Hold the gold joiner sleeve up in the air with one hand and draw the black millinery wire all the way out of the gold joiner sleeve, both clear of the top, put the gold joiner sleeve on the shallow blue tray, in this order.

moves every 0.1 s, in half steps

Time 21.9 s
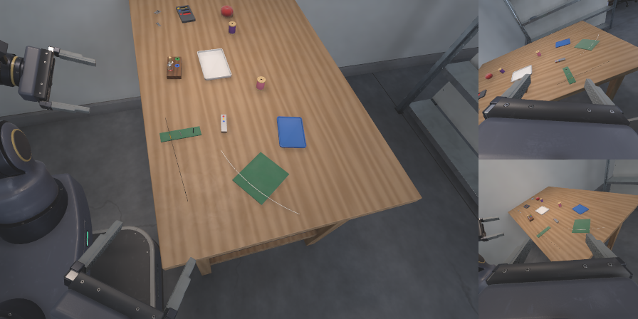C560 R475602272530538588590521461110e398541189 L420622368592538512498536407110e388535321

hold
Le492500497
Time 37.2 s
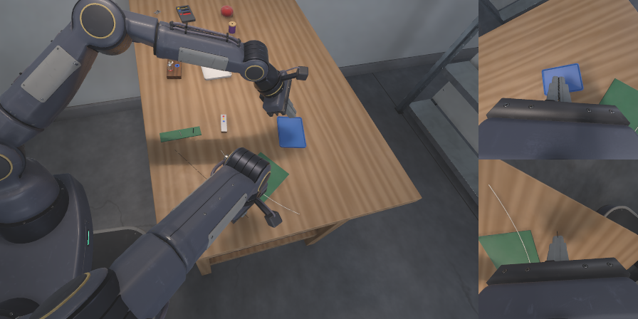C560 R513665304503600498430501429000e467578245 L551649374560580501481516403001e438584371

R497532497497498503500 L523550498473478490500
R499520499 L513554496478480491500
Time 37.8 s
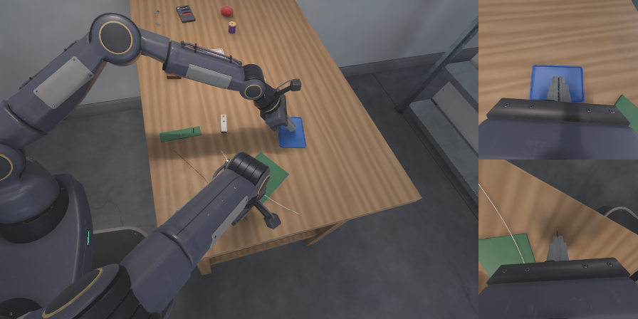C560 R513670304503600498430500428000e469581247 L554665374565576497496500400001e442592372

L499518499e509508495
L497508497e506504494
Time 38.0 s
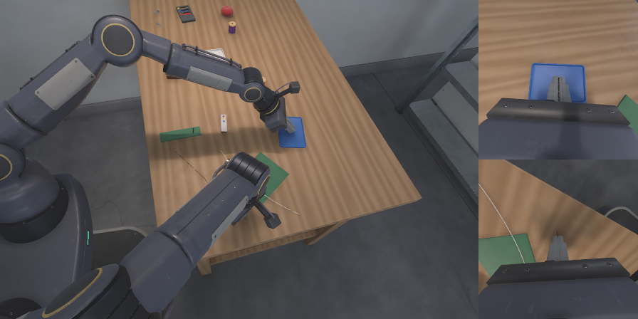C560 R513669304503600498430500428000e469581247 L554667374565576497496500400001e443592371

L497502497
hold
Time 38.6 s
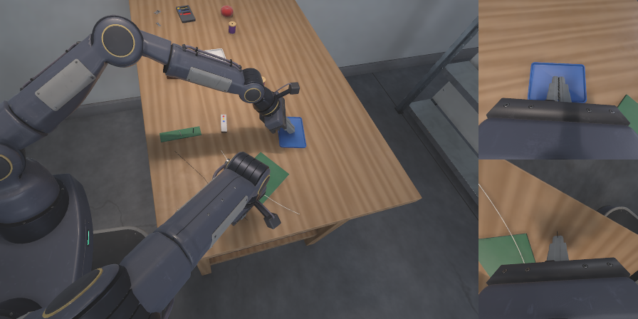C560 R513670304503600498430500428000e469581247 L554667374565576497496500400001e443592371

hold
hold
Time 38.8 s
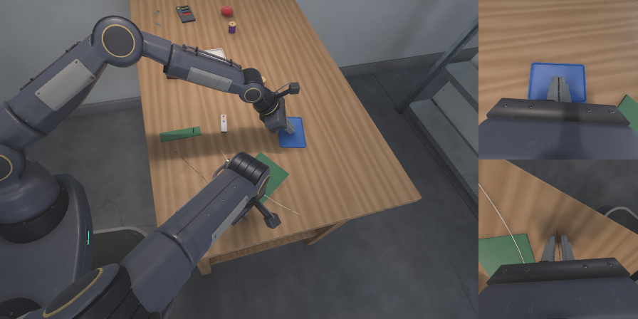C560 R513670304503600498430500428016e469581247 L554667374565576497496500400007e443592371

hold
R497498497
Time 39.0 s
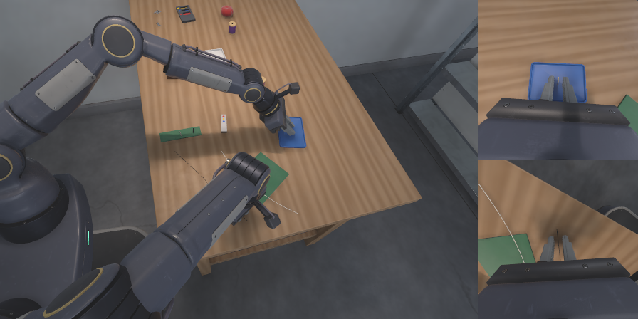C560 R513670304503600498430500428016e469581247 L554667374565576497496500400016e443592371

R497492497500500500510 L497490497500500500510
R499478499 L496478499e500484492
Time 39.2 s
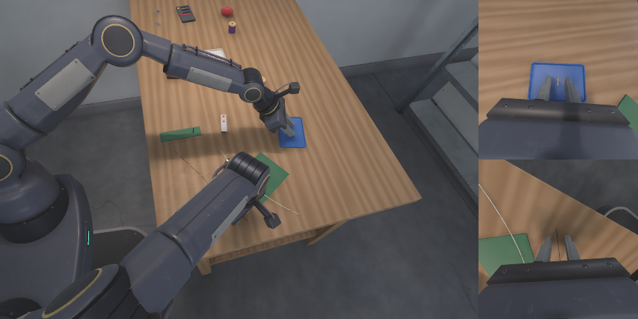C560 R513669304503600497430500428026e468581247 L554666374565576497496500400026e443592371

R499456499 L490456498e495464486
R499434499 L483434500e486448483
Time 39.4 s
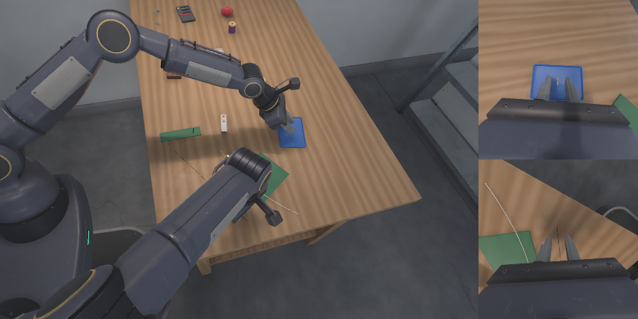C560 R513664304503600497430500428026e468579246 L553662374565576497496500400026e443588370

R496416499 L473418498e476434481
R497400500 L463408499e468422475
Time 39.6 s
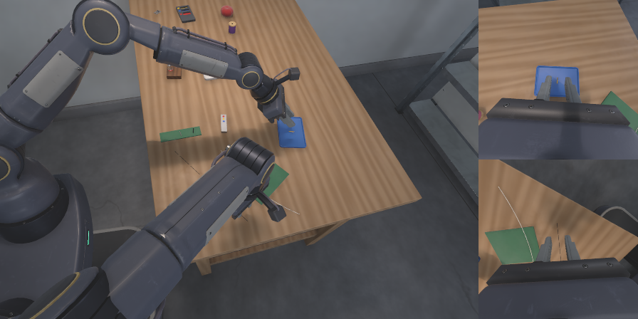C560 R512655304503600497430500428026e466576245 L550653374565576497496500400026e440581368

R497400500 L456412498e462424475
R497406500e493488493 L455420499e461438482
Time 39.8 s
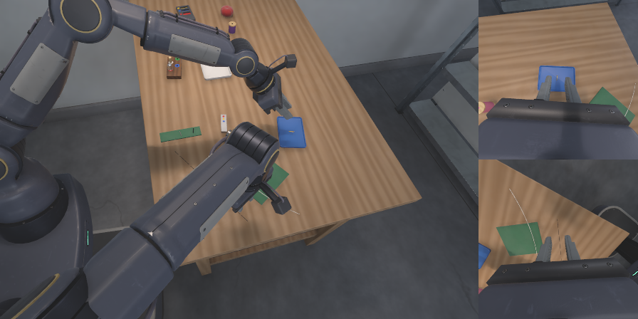C560 R512644305503600498430500428026e464572245 L546644374565576497496500400026e436573365

R497424500 L463440499
R499446499 L476460501
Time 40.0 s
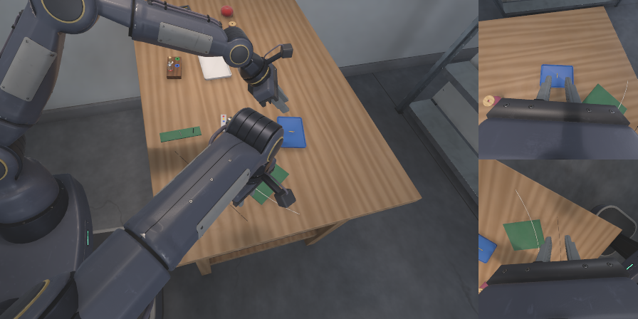C560 R512637305503600498430500428026e464572244 L542638374565576497496500400026e431568364

R499468499 L484480498
hold
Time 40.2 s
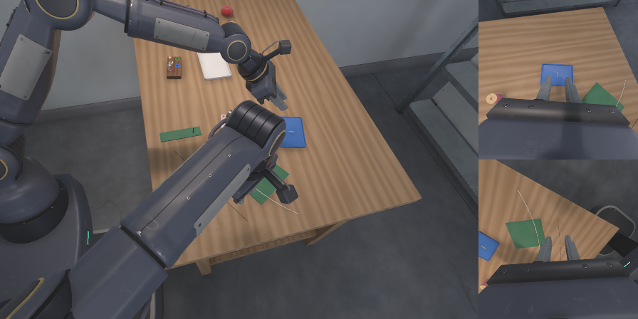C560 R512635305503600497430500428026e463571244 L541637374565576497496500400026e430566364

hold
hold
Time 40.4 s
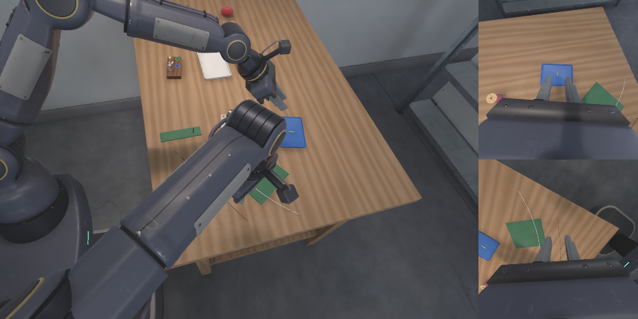C560 R512635305503600497430500428026e463571244 L541637374565576497496500400026e430566364

hold
R497498497
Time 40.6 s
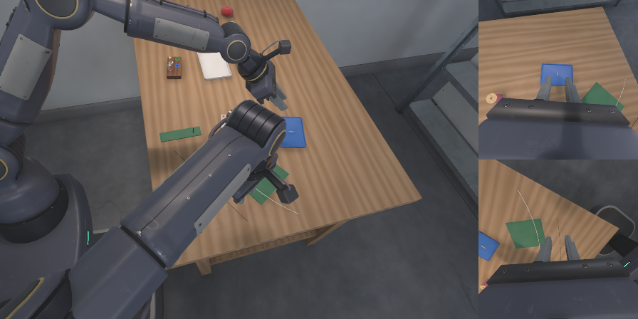C560 R512635305503600497430500428026e463571244 L541637374565576497496500400026e430566364

hold
hold
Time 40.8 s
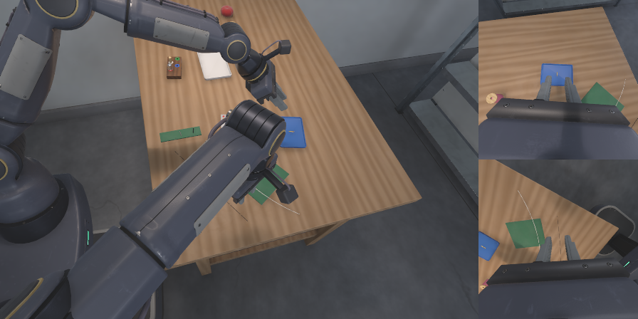C560 R512635305503600497430500428026e463571244 L541637374565576497496500400026e430566364

hold
hold
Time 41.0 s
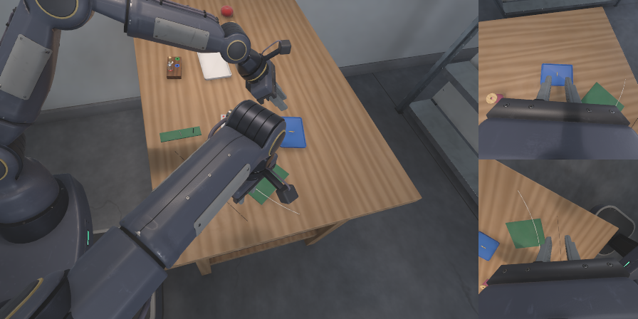C560 R512635305503600497430500428026e463571244 L541637374565576497496500400026e430566364

done
